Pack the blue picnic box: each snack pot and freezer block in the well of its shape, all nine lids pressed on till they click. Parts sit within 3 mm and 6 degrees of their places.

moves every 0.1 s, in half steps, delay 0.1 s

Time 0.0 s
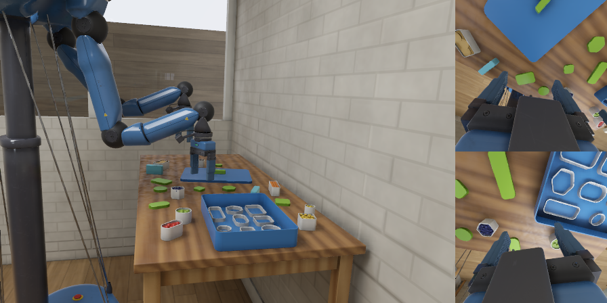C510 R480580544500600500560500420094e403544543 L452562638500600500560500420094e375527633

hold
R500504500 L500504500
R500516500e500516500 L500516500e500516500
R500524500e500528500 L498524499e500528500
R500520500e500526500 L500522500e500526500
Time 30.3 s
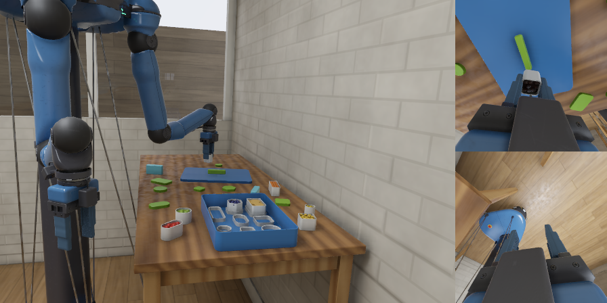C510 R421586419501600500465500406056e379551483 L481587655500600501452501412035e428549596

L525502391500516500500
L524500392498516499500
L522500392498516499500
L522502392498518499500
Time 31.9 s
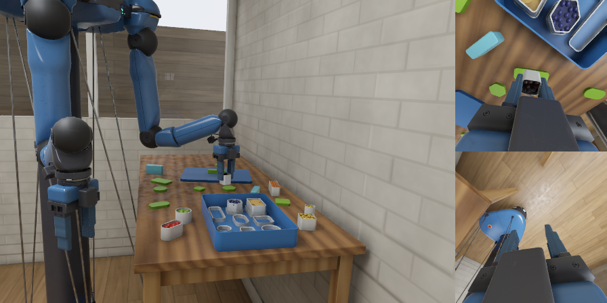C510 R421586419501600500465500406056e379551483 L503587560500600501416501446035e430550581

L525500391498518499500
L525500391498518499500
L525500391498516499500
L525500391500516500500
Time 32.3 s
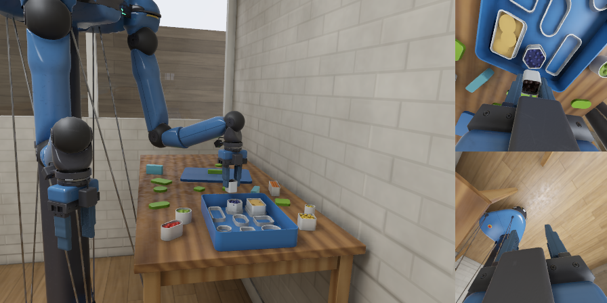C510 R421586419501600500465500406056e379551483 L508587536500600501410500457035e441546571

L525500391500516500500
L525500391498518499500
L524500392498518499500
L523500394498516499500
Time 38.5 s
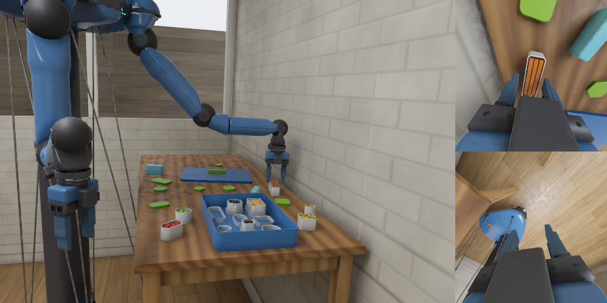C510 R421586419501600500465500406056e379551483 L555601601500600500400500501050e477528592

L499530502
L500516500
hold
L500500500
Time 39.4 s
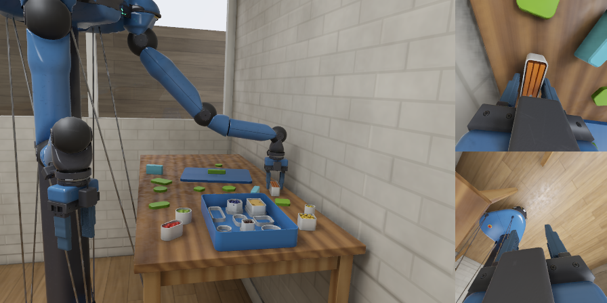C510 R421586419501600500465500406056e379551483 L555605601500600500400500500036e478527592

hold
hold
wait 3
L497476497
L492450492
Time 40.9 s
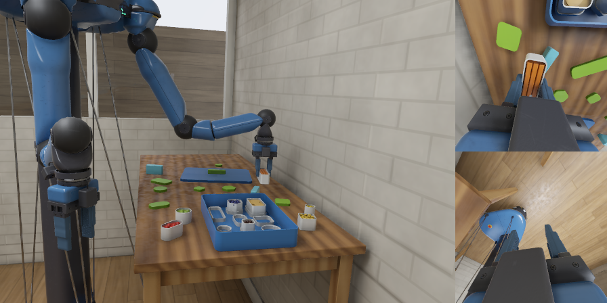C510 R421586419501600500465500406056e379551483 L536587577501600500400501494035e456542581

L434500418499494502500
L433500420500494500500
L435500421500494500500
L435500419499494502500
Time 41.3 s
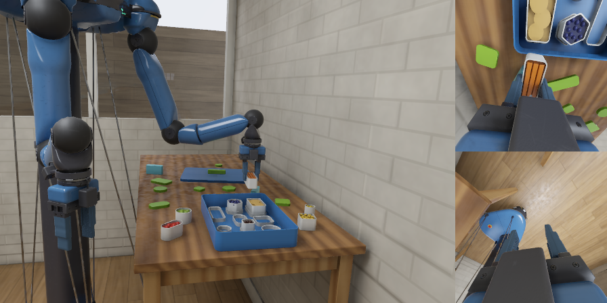C510 R421586419501600500465500406056e379551483 L522587559501600500401501489035e445546577

L435500419499494502500
L435500419499494502500
L437502421499494502500
L440502423500494500500
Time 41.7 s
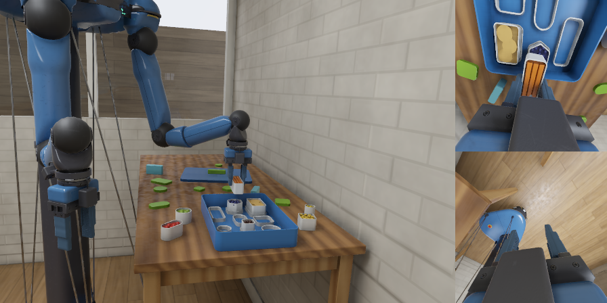C510 R421586419501600500465500406056e379551483 L508587541500600500401500485035e437548574

L443504431500494500500
L452504441
L467506457497498501500
L478508471497498501500
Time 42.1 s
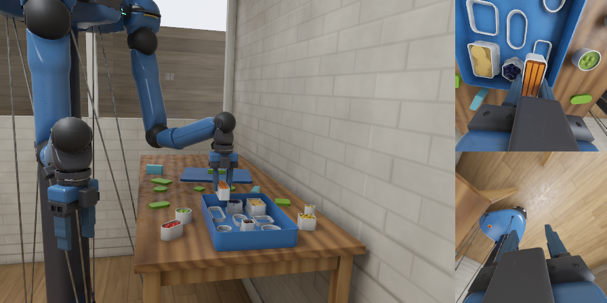C510 R421586419501600500465500406056e379551483 L497588527500600501402500482035e434548572

L489508486
L497506497
L500504500500500500500
L500504500
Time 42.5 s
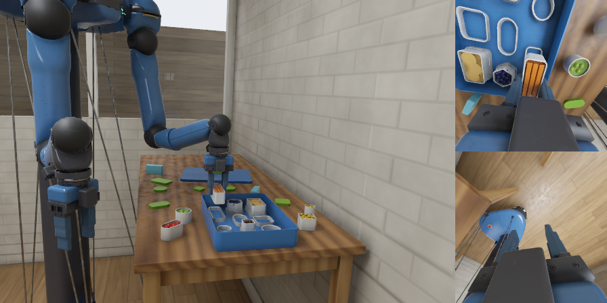C510 R421586419501600500465500406056e379551483 L495589524500600500402500481035e433548572

hold
hold
hold
L500524500
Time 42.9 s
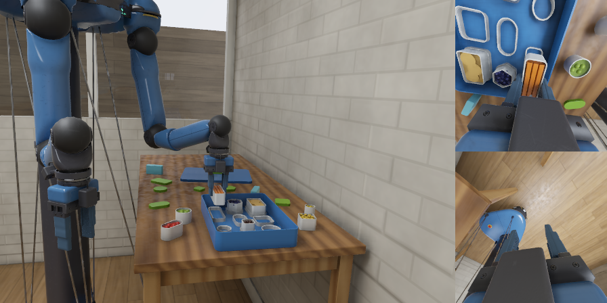C510 R421586419501600500465500406056e379551483 L495590524500600500402500481035e433548572

L500548500
L500552500
L500544500
L500534500
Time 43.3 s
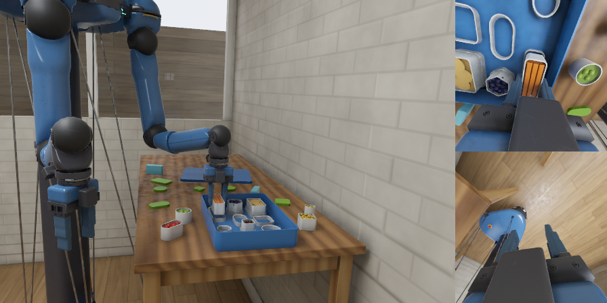C510 R421586419501600500465500406056e379551483 L495601524500600500402500481035e432549573

L500526500
L500514500
hold
hold
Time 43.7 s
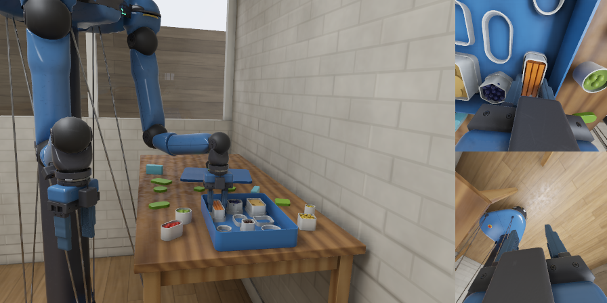C510 R421586419501600500465500406056e379551483 L495604524500600500402500481035e432549573

L500502500500500500510
L500502500500500500507
hold
hold
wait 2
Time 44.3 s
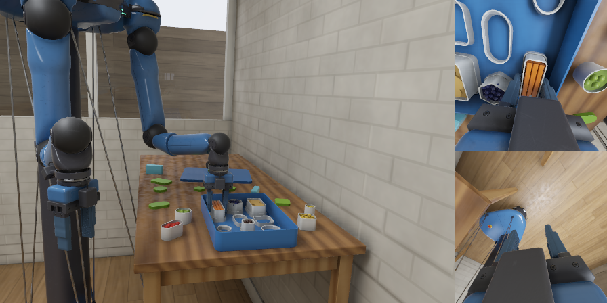C510 R421586419501600500465500406056e379551483 L495604524500600500402500481042e432549573

R506502507500496500495 L499486502500498500500
R517506521500488500500 L500462504
R528510535500478500500 L498442519500494500500
R538512548500470500500 L499432541500486500500
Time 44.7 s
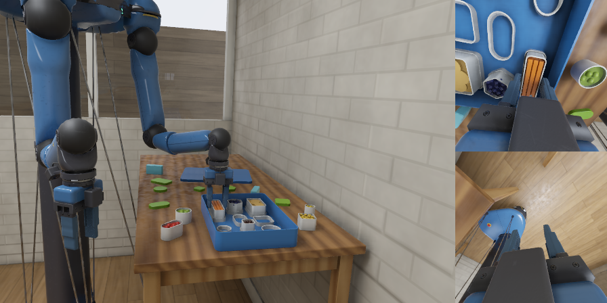C510 R425588423500600500473500404051e378551485 L495597525500600500402500478042e431549574

R544512554500466500500 L498438565500478500500
R545514557500466500500 L496454582500470500500
R545514557501464498500 L498472593502466501500
R545512557501464498500 L498488598502466501500
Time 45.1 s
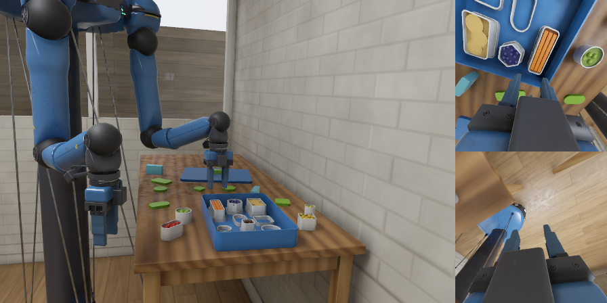C510 R434591435500600500500500400051e376551487 L494586542500600500409500459042e427550580

R543510556500466500500 L495496599502466501500
R542510558500466500500 L495500601502464501500
R541508560503464499500 L496500601502464501500
R539506559503464499500 L497500600500464500500
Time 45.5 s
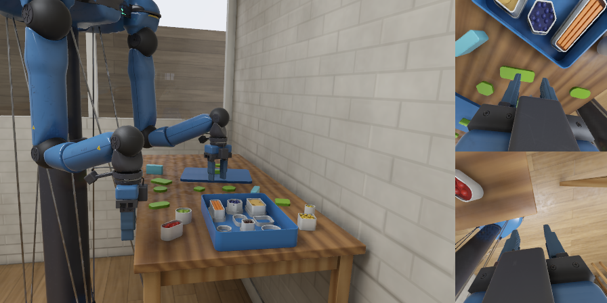C510 R444593448500600500526500404051e375551486 L493586564500600500423500436042e419551584

R539504559500466500500 L497500600500464500500
R539502561500466500500 L496502601502464501500
R538500563501464498500 L496502601502464501500
R536500562501464498500 L497500600502464501500
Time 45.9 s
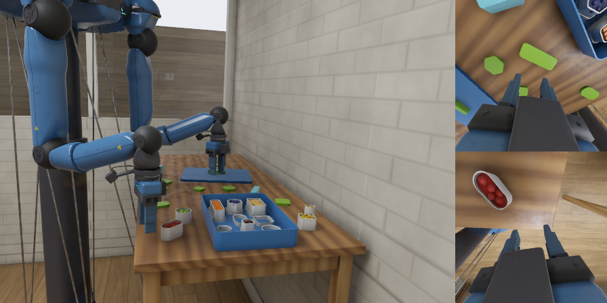C510 R452594462500600500551500414051e377551485 L492586586500600499443499418042e416551585

R534500561502466501500 L499500591503468499500
R535502559502466501500 L498500578503472499500
R532502556501470498500 L499500561502478501500
R526504549501474498500 L500500544502486501500
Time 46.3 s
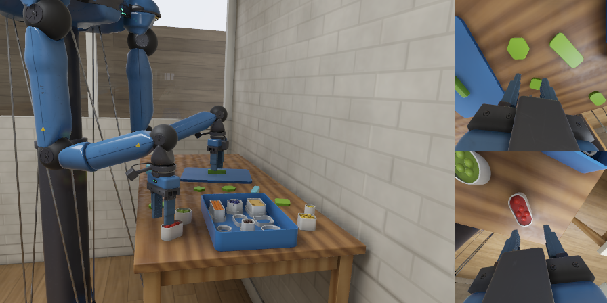C510 R459594475500600500571500430051e381551484 L492586603500600499461499408042e417551585

R520506538502478501500 L499500526502492501500
R515508524502486501500 L498500510
R510508513500492500500
R502506505
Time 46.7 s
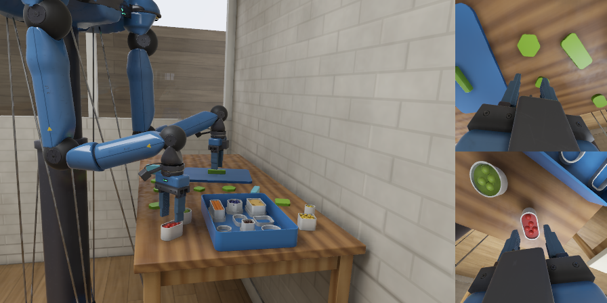C510 R463596481500600500579500439051e384551484 L492586606500600500465500407042e418551585

hold
R500500500
hold
hold
hold
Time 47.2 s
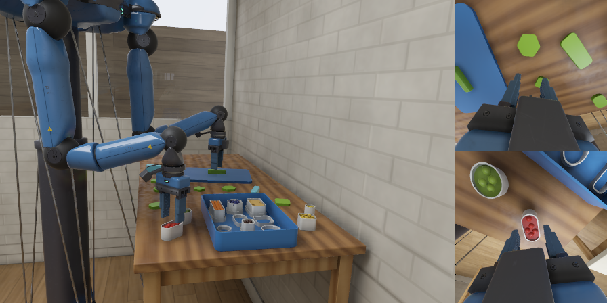C510 R463596481500600500579500439051e384551484 L492586606500600500464500407042e418551585

R500522500501502498500
R498542499
R498542499
R500530500
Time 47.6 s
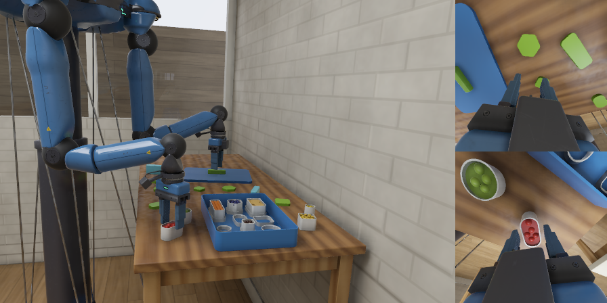C510 R463603481500600500579500438051e383551484 L492586606500600500464500407042e418551585

hold
R499504502
hold
R500500500500500500460
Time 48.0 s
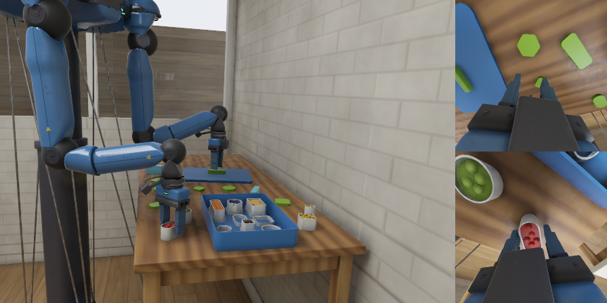C510 R463605482500600500579500438051e383551484 L492586606500600500464500407042e418551585

R500500500500500500460
R500498500500500500460
R500498500500500500460
R500500500500500500490
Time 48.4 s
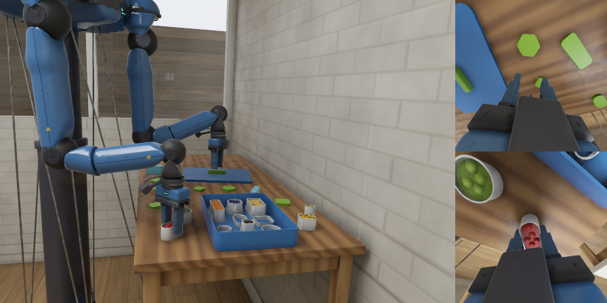C510 R463605482500600500579500438036e383551484 L492586606500600500464500407042e418551585

R500500500500500500490
R500498500500500500490
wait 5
R502472501
R509444504500496500500
R529428517500486500500
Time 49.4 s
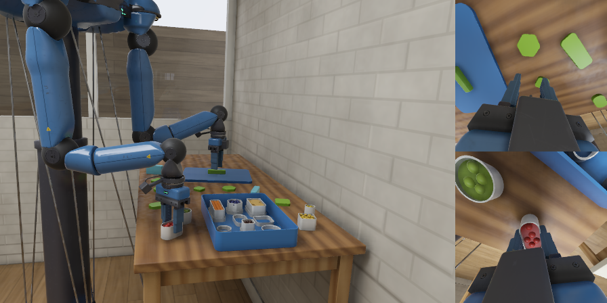C510 R464601482501600500579500439036e384551484 L492586606500600500464500407042e418551585

R551428529500476500500
R568446539500468500500
R577468543502464501500
R581486545500462500500
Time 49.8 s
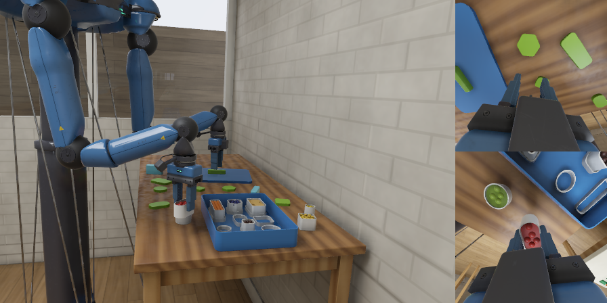C510 R475588489501600500590500456036e400548485 L492586606500600500464500407042e418551585

R581494545500462500500
R581496545501462498500
R581498545501462498500
R580500547501462498500
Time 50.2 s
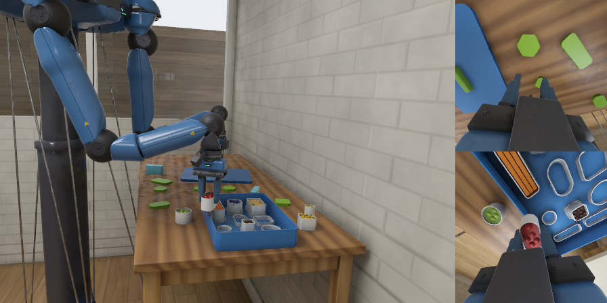C510 R493587499500600500599500483036e418542489 L492586606500600500464500407042e418551585

R579500544501462498500
R572500541501466498500
R562502534500472500500
R546506525500478500500
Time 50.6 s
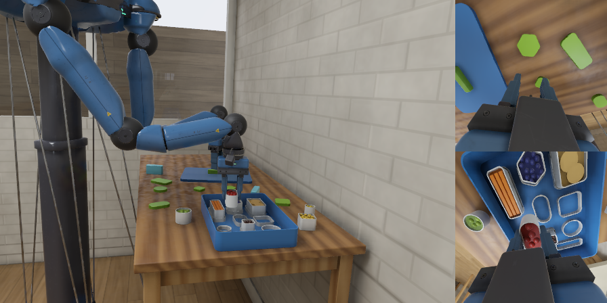C510 R510587508500600500599500510036e433532494 L492586606500600500464500407042e418551585

R530508516501484498500
R514508508
R504506502
R500504500
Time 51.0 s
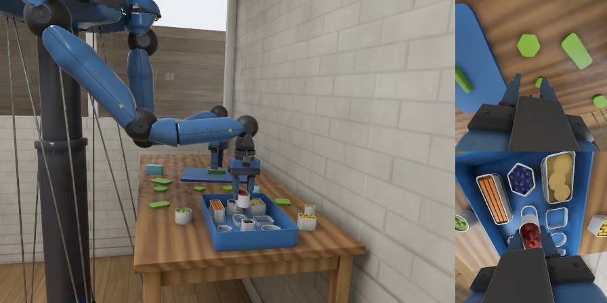C510 R515589511500600501598500520036e437529495 L492586606500600500464500407042e418551585

R498504499
hold
hold
R500498500
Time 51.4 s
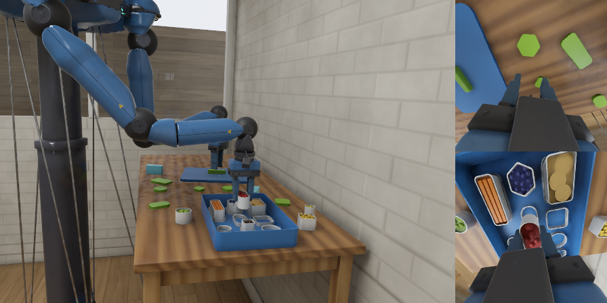C510 R515590511500600501598500520036e437529495 L492586606500600500464500407042e418551585

hold
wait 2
R497524501
R495550502498500499500
R495554502
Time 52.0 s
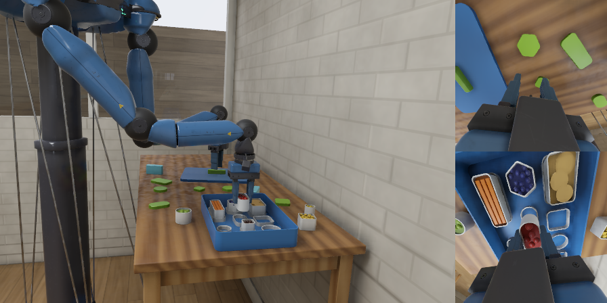C510 R515595511500600500598500520036e437529496 L492586606500600500464500407042e418551585

R499546502
R500536500
R500526500
R500514500
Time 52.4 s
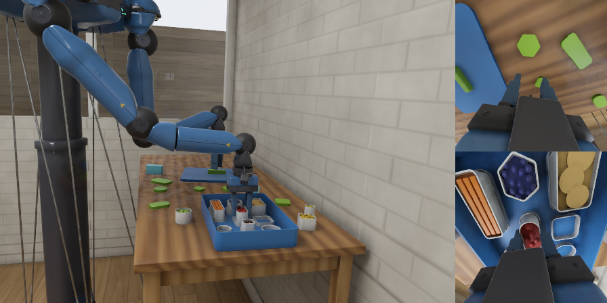C510 R515604512500600500598500520036e438528496 L492586606500600500464500407042e418551585

hold
hold
hold
R498502499500498500510
R498502499500498500507
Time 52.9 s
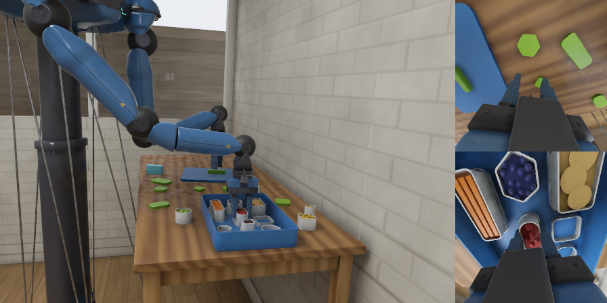C510 R515604512500600500598500520036e438528496 L492586606500600500464500407042e418551585

hold
hold
hold
hold
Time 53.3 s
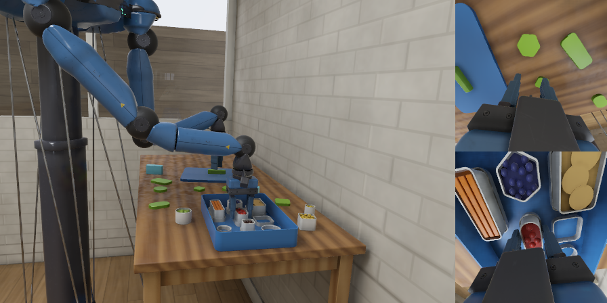C510 R515604512500600500598500520043e438528496 L492586606500600500464500407042e418551585

R502486501
R502462501
R489446500
R470446500
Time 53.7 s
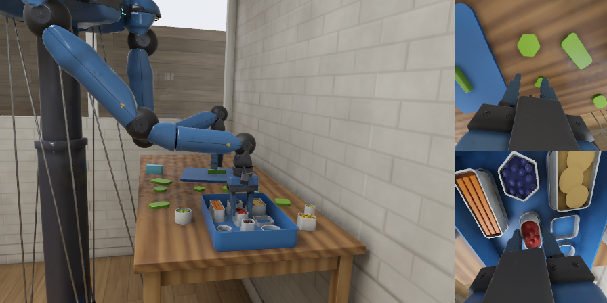C510 R515599512501600500598499520043e436530496 L492586606500600500464500407042e418551585

R451460498499500502495
R438480496
R441496495500498500500
R455502498
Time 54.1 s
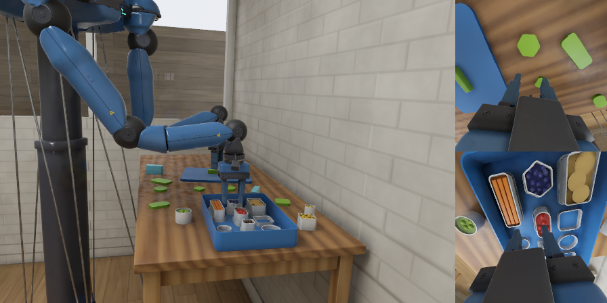C510 R504592511501600500598500521043e424538494 L492586606500600500464500407042e418551585

R475502498
hold
R498500499
hold
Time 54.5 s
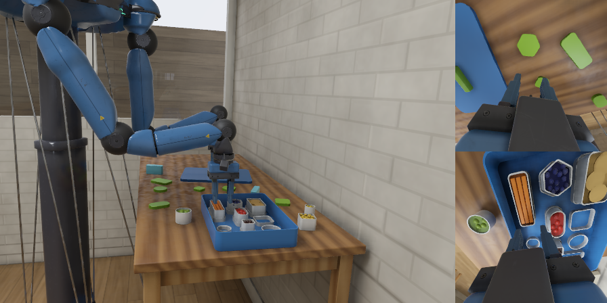C510 R499592511501600500598499521038e421540493 L492586606500600500464500407042e418551585

hold
hold
hold
B500500502
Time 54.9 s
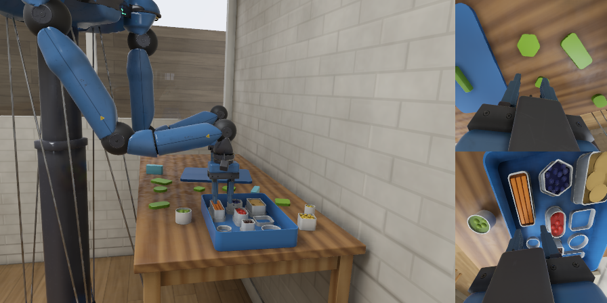C510 R499592511501600500598500521038e421540493 L492586606500600500464500407042e418551585

B498501507
B497503515
B495505524
B493506533
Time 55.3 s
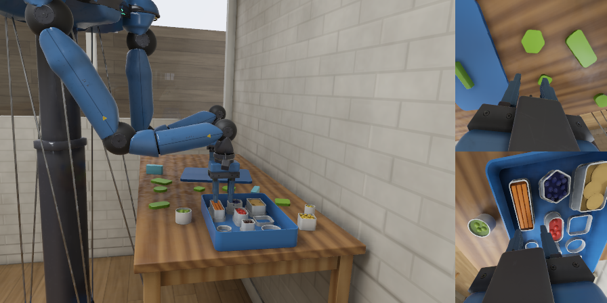C510 R500592517500600500597500526038e422540497 L488586612500600500469500405042e415551588

B491506540
B491507547
B489509554
R500500500 B488510560
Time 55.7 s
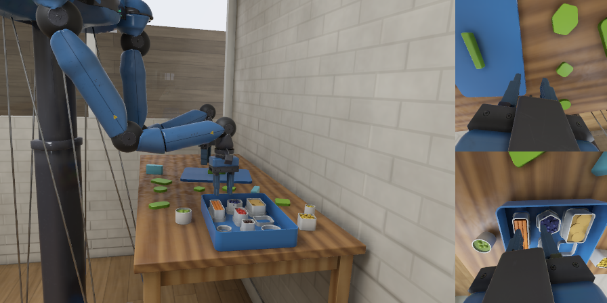C510 R499592539501600500592500539038e425540508 L474586631500600500482500402042e406551598

B486510565
B485511569
B484512574
B484512577
